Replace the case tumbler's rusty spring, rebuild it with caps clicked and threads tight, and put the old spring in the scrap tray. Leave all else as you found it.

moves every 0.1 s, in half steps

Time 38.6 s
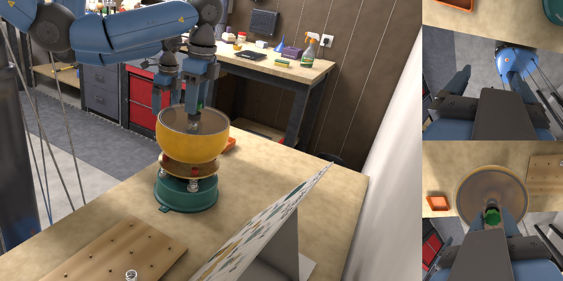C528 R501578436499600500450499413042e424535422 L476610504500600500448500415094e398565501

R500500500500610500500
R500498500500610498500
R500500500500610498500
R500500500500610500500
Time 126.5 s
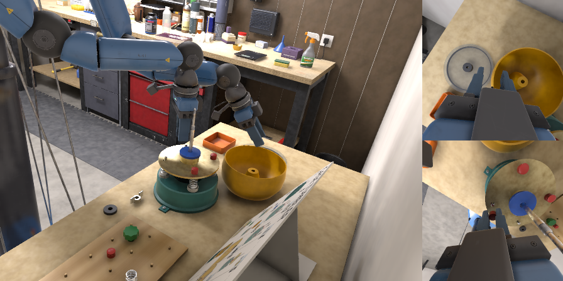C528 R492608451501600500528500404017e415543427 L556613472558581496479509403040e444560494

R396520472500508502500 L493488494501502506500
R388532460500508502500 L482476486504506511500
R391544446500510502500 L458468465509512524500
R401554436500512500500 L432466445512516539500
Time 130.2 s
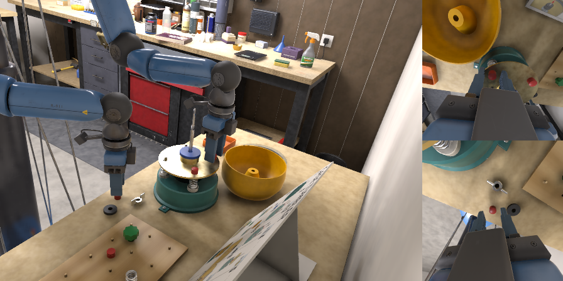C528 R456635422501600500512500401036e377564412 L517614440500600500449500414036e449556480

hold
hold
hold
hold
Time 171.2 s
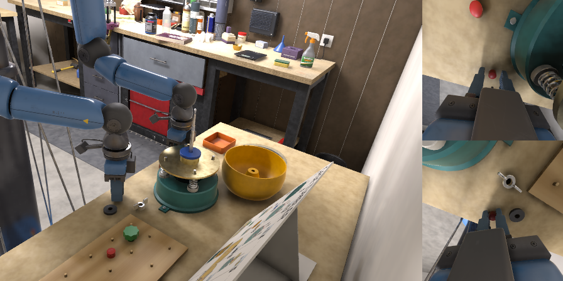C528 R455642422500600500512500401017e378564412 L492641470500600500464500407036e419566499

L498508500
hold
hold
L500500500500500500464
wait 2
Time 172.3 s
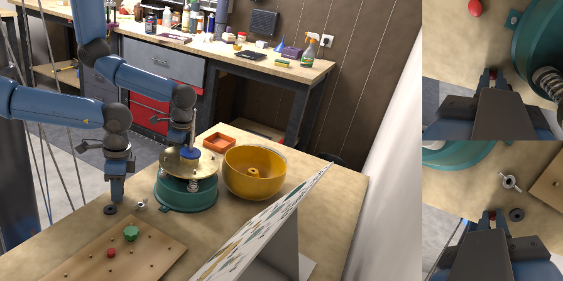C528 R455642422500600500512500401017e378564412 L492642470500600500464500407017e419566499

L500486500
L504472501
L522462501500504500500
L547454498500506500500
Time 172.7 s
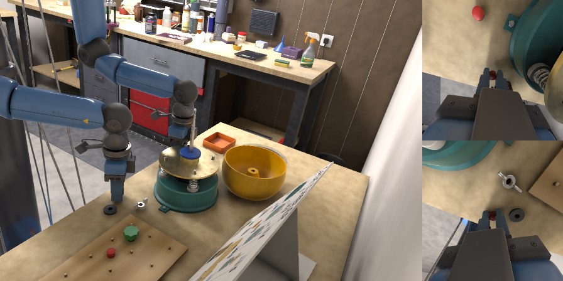C528 R455642422500600500512500401017e378564412 L494637470500600500462500407017e420566499

L572438489500508500500
L586424479500512500500
L585416463502514500500
L573416446502516500500
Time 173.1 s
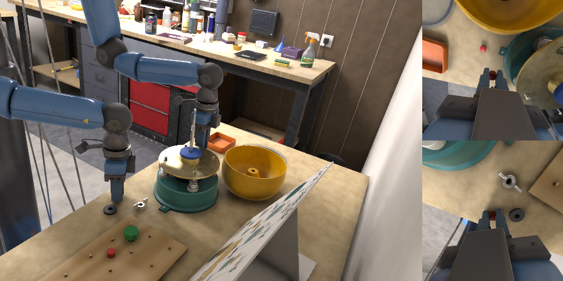C528 R455642422500600500512500401017e378564412 L511621466500600500455500411017e436563493

L551418425500518500500
L530424408498518500500
L500440394500518500500
L475456386500518500500
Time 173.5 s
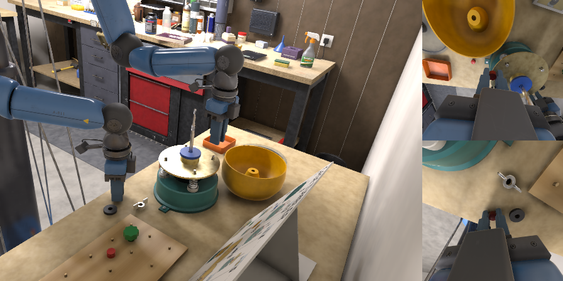C528 R455642422500600500512500401017e378564412 L518605446500600500443500418017e448557483

L458478389500516500500
L448500399498512500500
L451520420498508500500
L461530445498506502500
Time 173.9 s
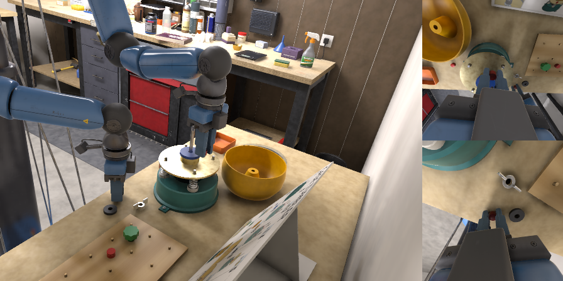C528 R455642421500600500512500401017e378564412 L508604424500600501435501424017e447555474

L478530471
L490526490500502500500
L496514497
L500504500
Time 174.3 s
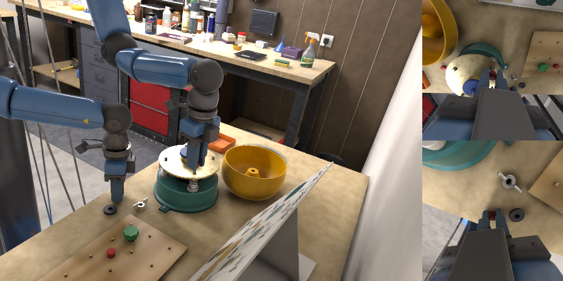C528 R455642422500600500512500401017e378564412 L505609420500600500434500425017e446555472

hold
hold
L500504500
L500508500
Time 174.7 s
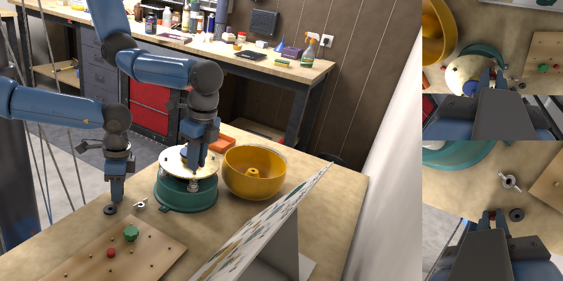C528 R455642422500600500512500401017e378564412 L505610420500600500434500425017e446555473

L500510498
L502510498
L502506500
hold
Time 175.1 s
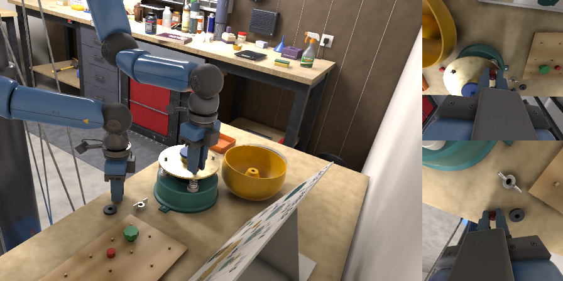C528 R455642422500600500512500401017e378564412 L506612420500600500434500425017e446555472

L497502504
L497502504
L498502502
L498502500
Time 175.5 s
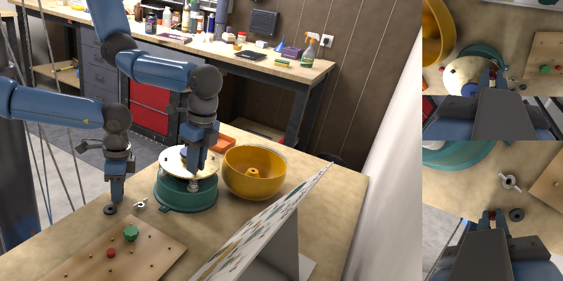C528 R455642422500600500512500401017e378564412 L505612420500600500434500425017e445556473

L498502498
hold
L500500498
L500502500
hold
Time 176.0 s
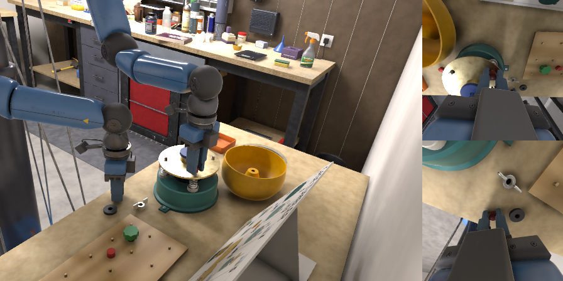C528 R455642422500600500512500401017e378564412 L505613420500600500434500425017e446555472

hold
hold
L500506500
L500514500
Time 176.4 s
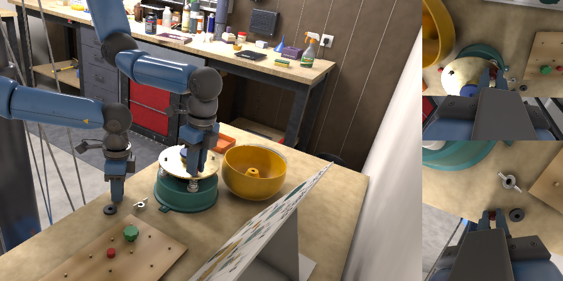C528 R455642422500600500512500401017e378564412 L505614420500600500434500425017e445555473

L500514500
L500520500
L500524500
L500526502500500502500
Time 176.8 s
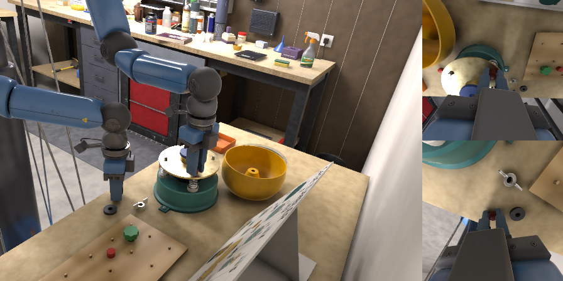C528 R455642422501600500512500401017e378564412 L505614420501600500434500425017e446555472

hold
L500526500
hold
hold
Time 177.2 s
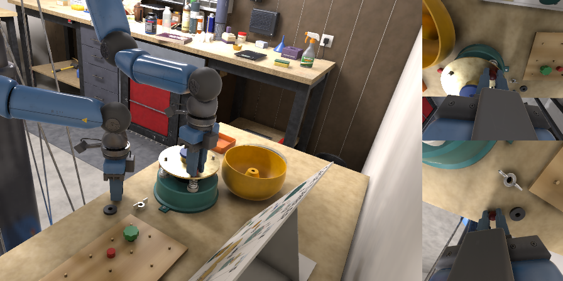C528 R455642422501600500512500401017e378564412 L505614420500600500434500425017e446555472

L500510500
L500498500
L500494500
hold
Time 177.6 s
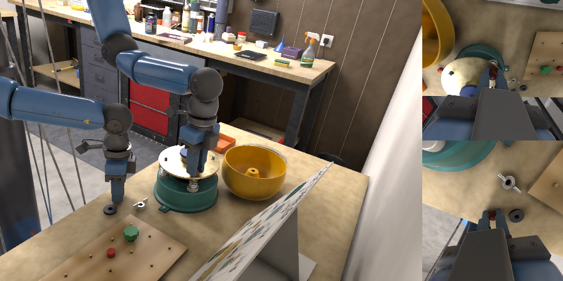C528 R456642421500600500512500401017e378564412 L505614420499600500434500425017e445556473

hold
L500494500498500500519
hold
hold
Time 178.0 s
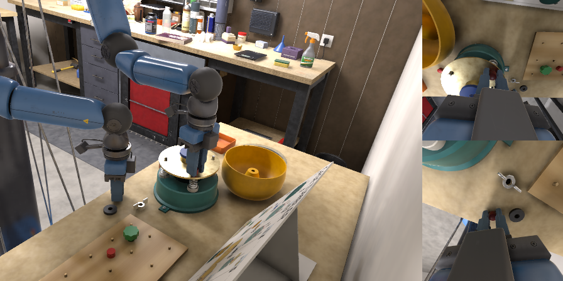C528 R455642421500600500512500401017e378564412 L505614420500600500434500425017e445556473

hold
hold
hold
L498498500
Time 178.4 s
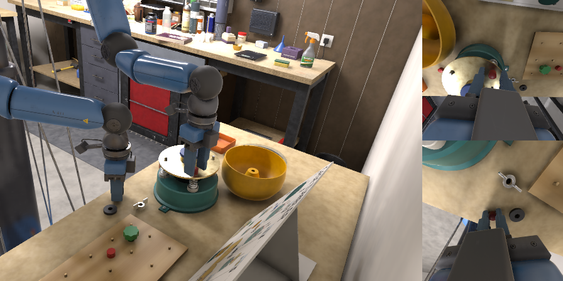C528 R455642422500600500512500401017e378564412 L505613420500600499434499425036e445555473

L500486500
L502468500
L505452503500498500500
L516442512500496500500
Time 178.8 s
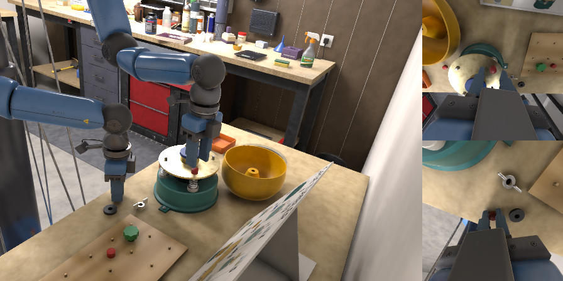C528 R455642422500600500512500401017e378564412 L506605420500600499434499425036e446555473

L541446537502488500500
L563460562502482500500
L567484581500478500500
L562506595500474500500
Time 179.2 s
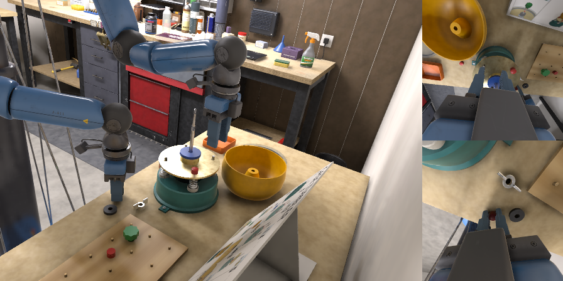C528 R455642421500600500512500401017e378564412 L519598435500600499446499416036e452554476

L544530603500472500500
L526548601500474500500
L508562598502478498500
L498572589502480498500
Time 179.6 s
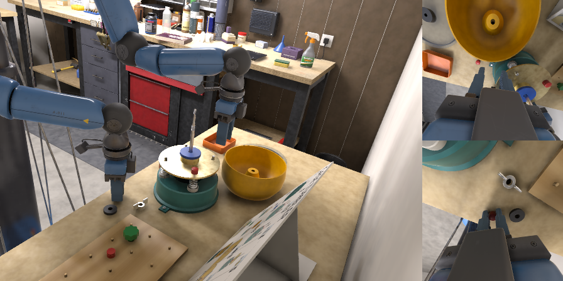C528 R456642422500600500512500401017e378564412 L524608455500600500461500408036e451557486

L488580577500482500500
L484580564500486500500
L487572544500492498500
L488560526500496498500
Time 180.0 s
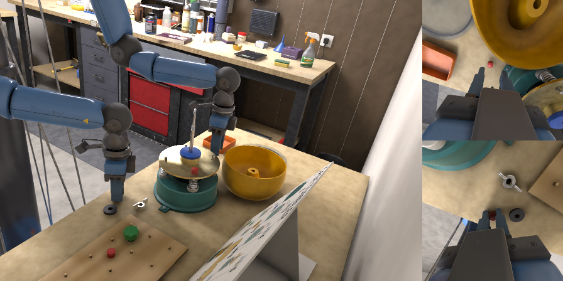C528 R455642422500600500512500401017e378564412 L521627470500600499471499404036e445560492

L491544512
L497526504500498500500
L500510500
hold
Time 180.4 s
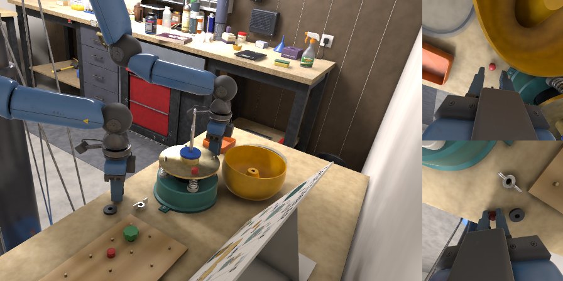C528 R455642422500600500512500401017e378564412 L520632470500600499473499404036e445560492

hold
hold
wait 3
L500514500
L500528500
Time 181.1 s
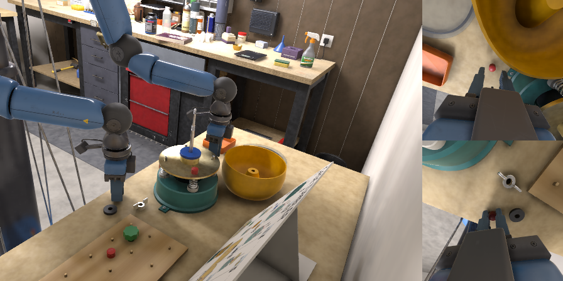C528 R455642422500600500512500401017e378564412 L520633470500600499472499404036e445560492

L500534500502500500500
L500536500
L500530502
L500520502
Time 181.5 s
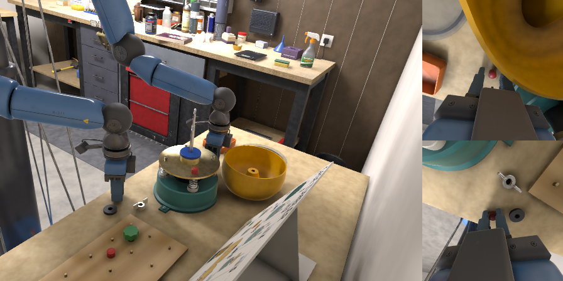C528 R455642422500600500512500401017e378564412 L520641471499600500472500404036e447559492

L500508500
hold
hold
L500500500500500500464
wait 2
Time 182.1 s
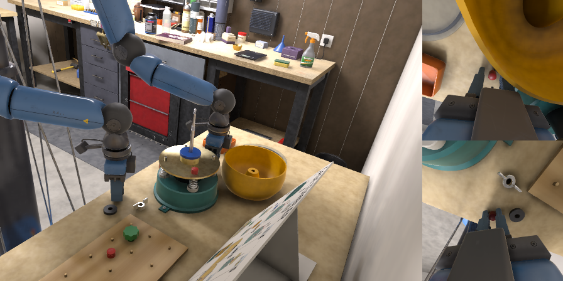C528 R455642422500600500512500401017e378564412 L521642471500600500472500404036e448559491

hold
hold
hold
hold
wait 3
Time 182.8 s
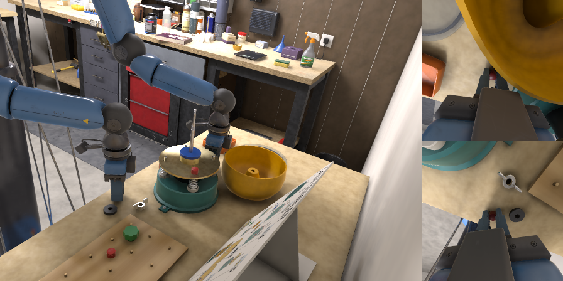C528 R455642422500600500512500401017e378564412 L521642471500600500472500404017e448559491

L498484500
L498464498
L498436489500504500500
L496412479500510500500
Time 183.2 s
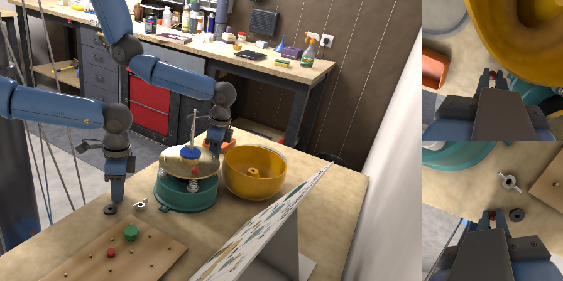C528 R455642422500600500512500401017e378564412 L521636470500600500472500404017e445560492

L495400458500514500500
L493400437500518500500
L491414416502520502500
L491432406502522502500
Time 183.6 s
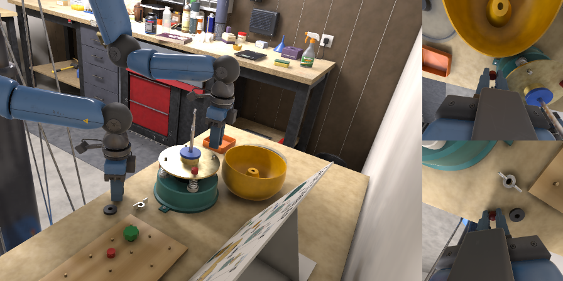C528 R455642422500600500512500401017e378564412 L519613457500600501459501409017e446559488

L492460412500518502500
L493484427500514502500
L494502452
L497512477498504500500
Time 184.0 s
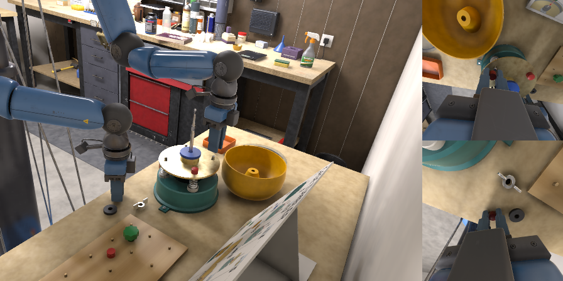C528 R455642421500600500512500401017e378564412 L518608441499600501450501414017e449556480

L499510494
hold
hold
hold
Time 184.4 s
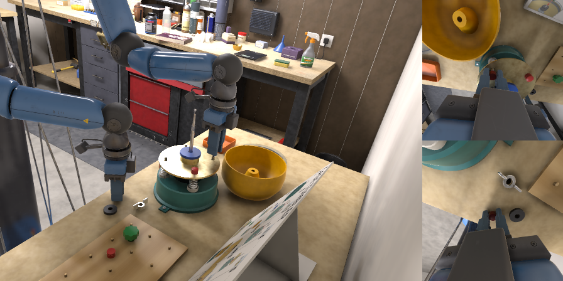C528 R455642422500600500512500401017e378564412 L518610440500600500449500414017e449556480

L498504500
L498508500
L500512498
L502510498
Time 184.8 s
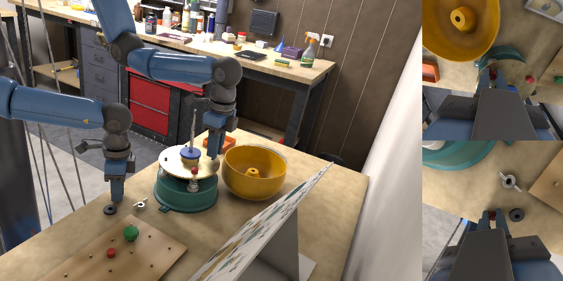C528 R455642422500600500512500401017e378564412 L518612440499600500449500414017e449556480

L502506500
L499502504
L497502504
L498502502
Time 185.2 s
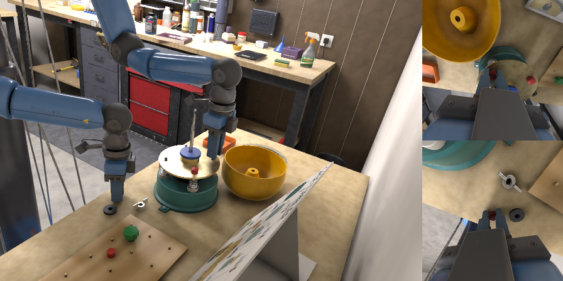C528 R455642422500600500512500401017e378564412 L518612440500600500449500414017e449556480

L496502499
hold
L498502498
L498502498
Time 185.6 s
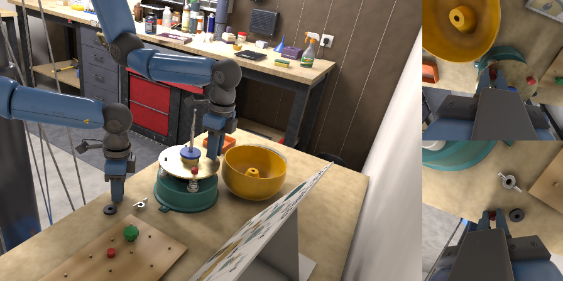C528 R456642422500600500512500401017e378564412 L517613440500600501449500414017e449556480

L500502498
L500502500
hold
hold
L500508500
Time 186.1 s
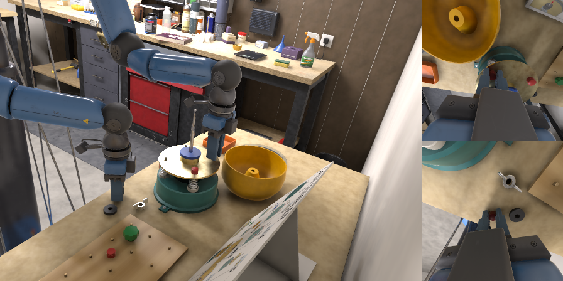C528 R455642422500600500512500401017e378564412 L517613440500600500449500414017e449556480

L500514500
L500514500
L500520500
L500524500
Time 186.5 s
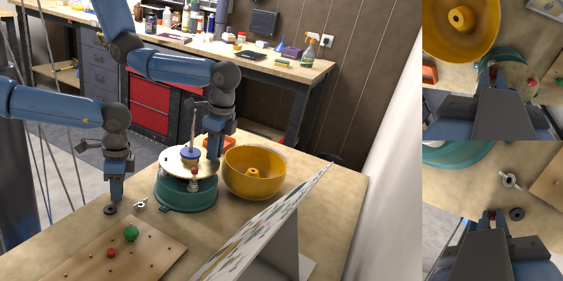C528 R455642422501600500512500401017e378564412 L518614440500600500449500414017e449556480

L500528502
hold
hold
hold
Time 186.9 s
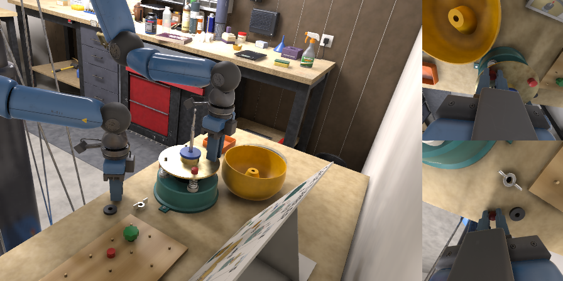C528 R455642422501600500512500401017e378564412 L518614440500600500449500414017e449556480

L500510500
L500498500
L498494500
hold
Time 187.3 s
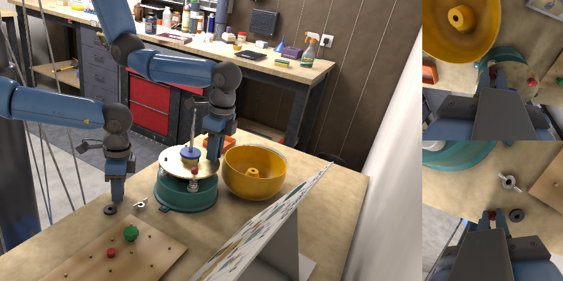C528 R456642422500600500512500401017e378564412 L518614440499600501449500414017e449557480

hold
hold
L500494500500500500519
hold
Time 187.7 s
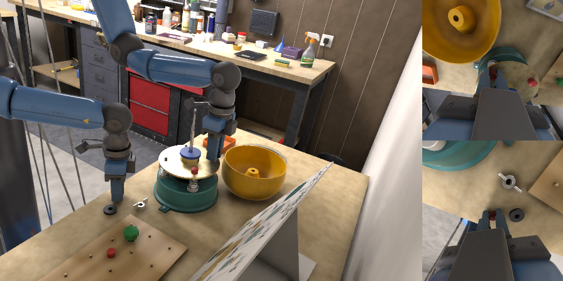C528 R456642422500600500512500401017e378564412 L518614440500600501449500414017e449556480

hold
hold
hold
hold
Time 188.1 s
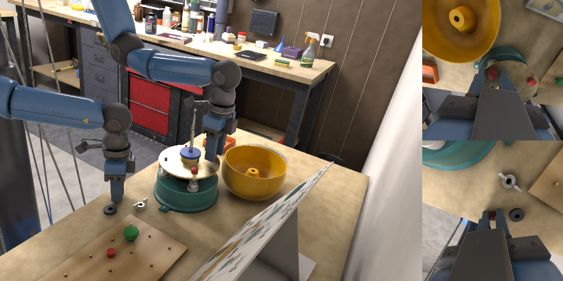C528 R455642422500600500512500401017e378564412 L518613440500600501449500414036e449556480

L500500500
L500486500
L498472500500500500504
L500468500
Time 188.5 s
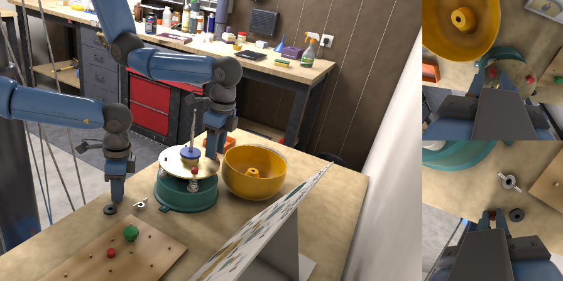C528 R455642422500600500512500401017e378564412 L518610440500600500449500414036e449556480

R498498500 L503468505
R500486500 L521474519499496494500
R501474504 L540484535499492485500
R504462519 L562492554497490477500
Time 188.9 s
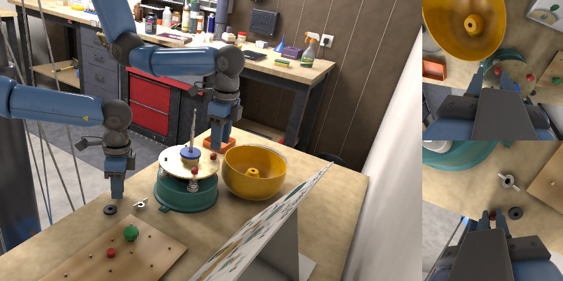C528 R456639422500600500512500401017e378564412 L522605444505600500452503412040e450556482

R509450537500498502500 L579498570494486470500
R523436558500494502500 L590502578493482464500
R536424573500492500500 L590506578492482461500
R548422575500492500500 L585510571488482459500
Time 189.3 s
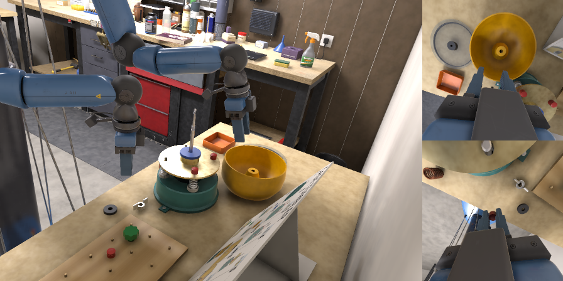C528 R460625434500600500516500401017e382563416 L541605460530595497464509407040e448558489

R559426572500492500500 L577514563488482459500
R572434564502492500500 L560520547489484465500
R585442555502490500500 L542524531490488471500
R593456542500490500500 L523524517493492482500
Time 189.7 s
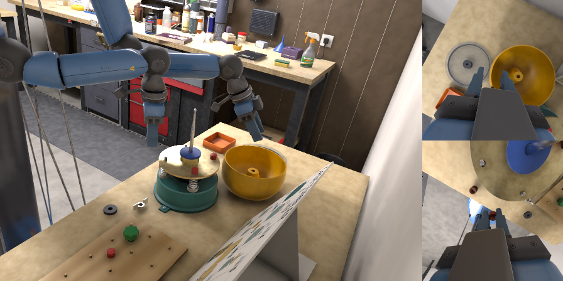C528 R473612447500600500521500402017e400554423 L553608470552585495476508403040e445560493

R596470528500490500500 L509520508498496491500
R585488516500492498500
R569504504500496498500
R544514497500498498500
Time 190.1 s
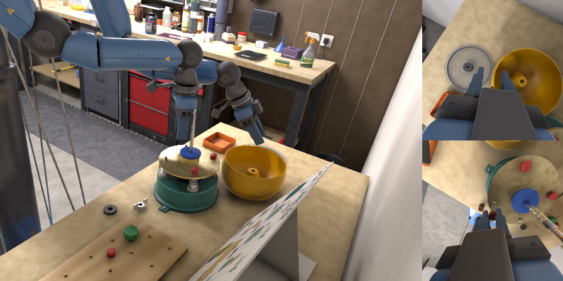C528 R495607452499600500528500404017e419539429 L556612472557582495480508402040e444561494

R521514496 L498500498
hold
hold
hold
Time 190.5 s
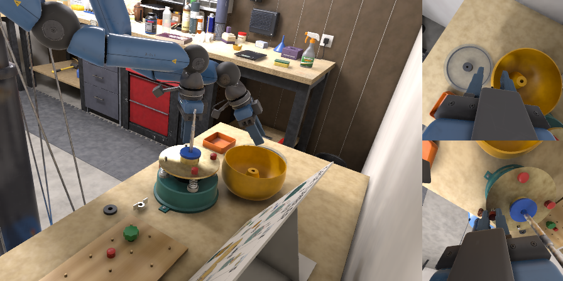C528 R497609452500600500528500404017e422536429 L555612472558582495480508402040e444561494

hold
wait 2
R500500500
R500502500
hold
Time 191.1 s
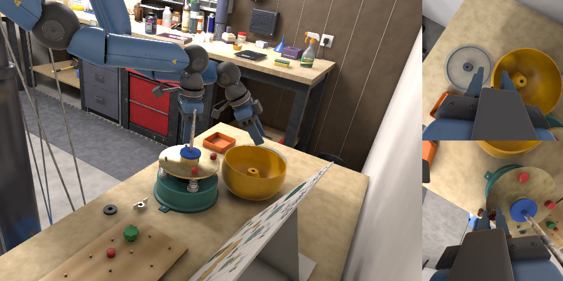C528 R497609452500600500528500404017e422536429 L555612472558582495480508402040e444561494

hold
hold
R500506500500498500500
R500514500
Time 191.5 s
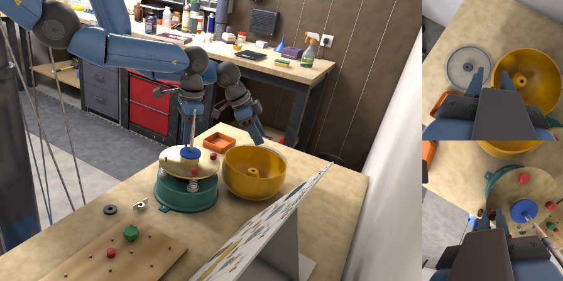C528 R497611452500600500529500404017e422535429 L555612472558582495480508402040e444561494

R502512500
R502506500
hold
R498500502
